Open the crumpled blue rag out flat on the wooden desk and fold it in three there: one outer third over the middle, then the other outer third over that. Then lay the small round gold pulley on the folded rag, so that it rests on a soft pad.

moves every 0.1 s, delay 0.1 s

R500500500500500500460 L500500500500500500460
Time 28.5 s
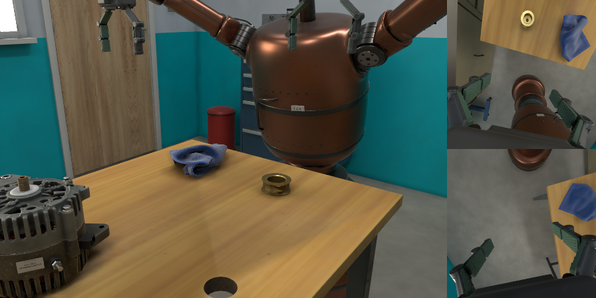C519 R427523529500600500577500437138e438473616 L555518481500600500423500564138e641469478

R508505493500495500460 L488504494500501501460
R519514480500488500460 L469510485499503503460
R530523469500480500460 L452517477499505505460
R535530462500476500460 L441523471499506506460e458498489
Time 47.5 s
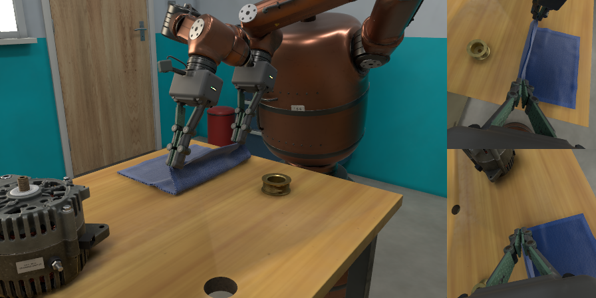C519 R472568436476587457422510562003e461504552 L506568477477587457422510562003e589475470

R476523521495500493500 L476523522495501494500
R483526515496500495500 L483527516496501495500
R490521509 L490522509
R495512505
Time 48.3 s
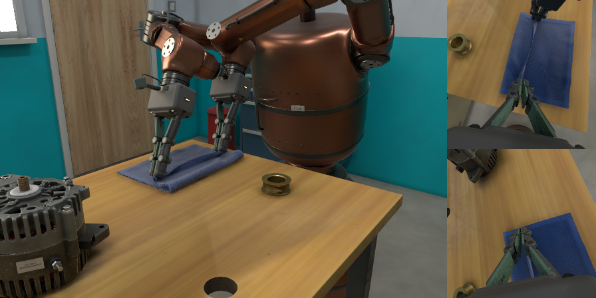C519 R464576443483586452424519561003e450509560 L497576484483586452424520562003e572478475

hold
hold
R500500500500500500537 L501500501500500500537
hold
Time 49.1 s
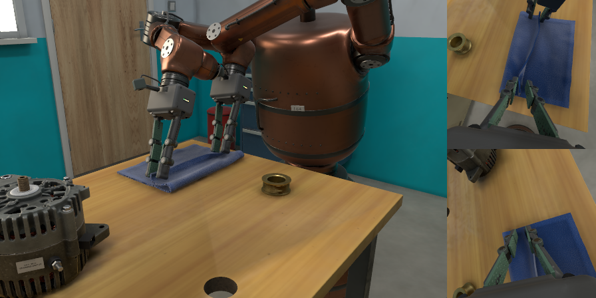C519 R464577443484586452424520561033e450509560 L497577484483586452424520562031e572478475

hold
hold
R499498502 L499498501
R493493506 L494494506e494494507
R486487512500500501500 L486487512
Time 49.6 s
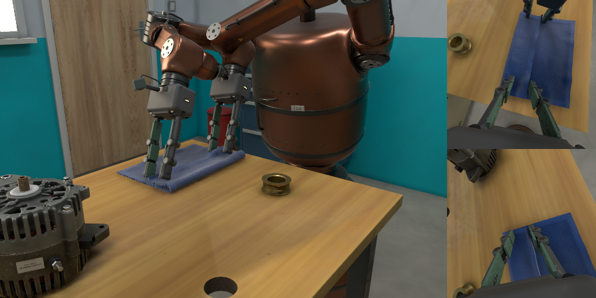C519 R464577443484586452424520561040e450509561 L497577484483586452424520562040e572478475

R475478521503500504500 L475479521503499504500
R467474528507499508500 L465474529507499508500
R461482533509499510500e491479518 L460483534509499511500
R459497535509499510500e489486519 L458496535509499511500
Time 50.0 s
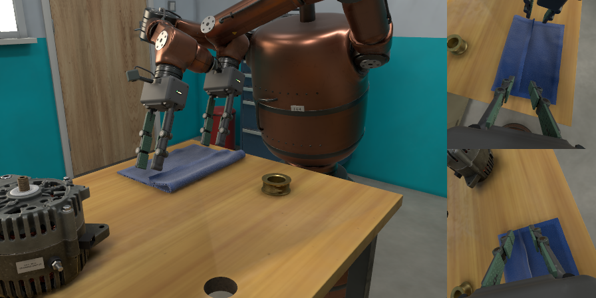C519 R458572448481587454423516562040e447505565 L491572489481587454423516562040e569476478

R462513532507500509500 L461513533507499509500
R466523528506500507500 L465523528505500507500
R476527520504500505500 L475527521504500505500
R484525514 L484525514
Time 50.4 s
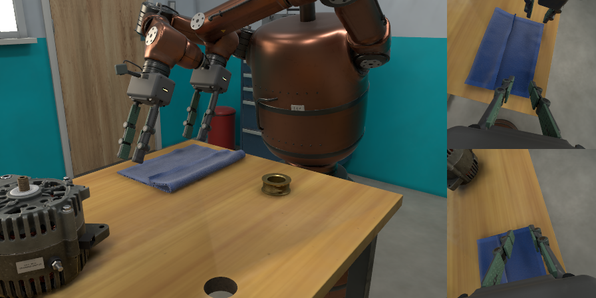C519 R445574458472588461422502562040e443503571 L477574500472588461421503562040e560480481

R492518508 L492518508501500502500
hold
hold
R499504501
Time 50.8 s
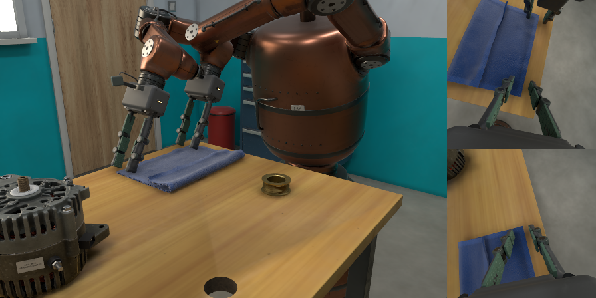C519 R442579461470588462421500562041e442505572 L474578503471588462421500562040e557483482

hold
hold
R499503500501500500460 L500504500501500500460
hold
hold
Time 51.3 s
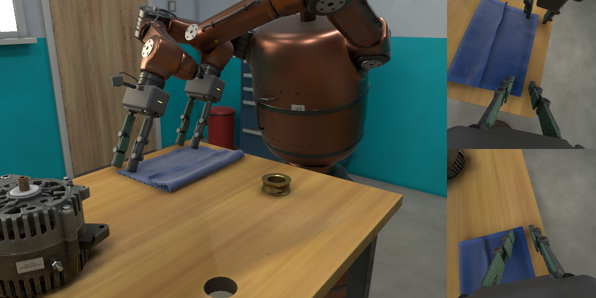C519 R442579461471588462421501562035e441505572 L474578503471587461421501562036e557483482

hold
hold
hold
hold
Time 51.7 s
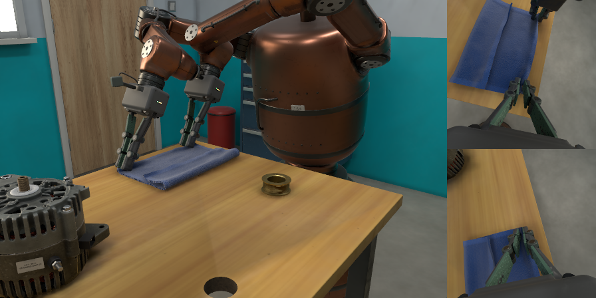C519 R442579461471588462421500562006e441506572 L474579503471588462421500562007e557483482

hold
hold
hold
R502495498 L503496498
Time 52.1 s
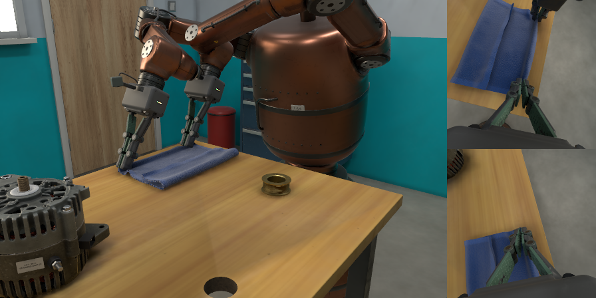C519 R442579461470588462421500562003e442506572 L474579503470588462421500562004e557483482

R507484494 L508485494
R514474488 L515475488
R523467481501500502500 L523468481501500502500
R530468476502500503500e528482470 L530468476502500503500
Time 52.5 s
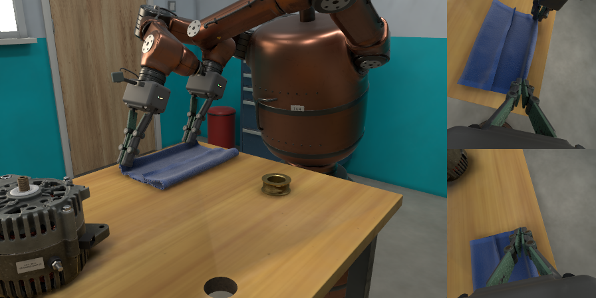C519 R443575459471588463421500562003e443504571 L476575501470588462421500562004e560481481

R536475471503500505500 L536474471504500504500e557486476
R539483468504500506500 L539484468505500505500
R542492467505500507500 L542493467506500506500
R542501467506500508500 L541503467506500507500
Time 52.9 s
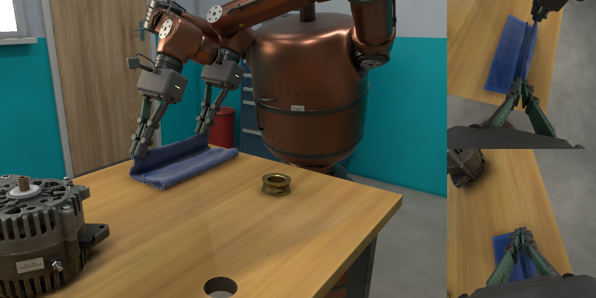C519 R454567450467588466421494562003e452500561 L487567492466587466422494562004e576477474

R540510469506500508500 L540511469506500507500
R535518473506500508500 L534518473506500507500
R527524479504500507500 L527523479505500506500
R519523486503500505500 L519522486
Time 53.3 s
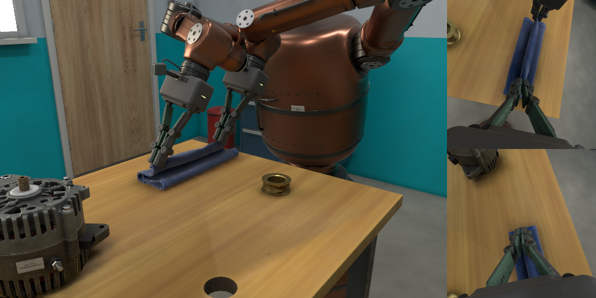C519 R467571440459587472423483561003e471504545 L500571482458586472423483561004e599482465

R510517492 L511516492502500502500
L505509497
Le501500500
hold
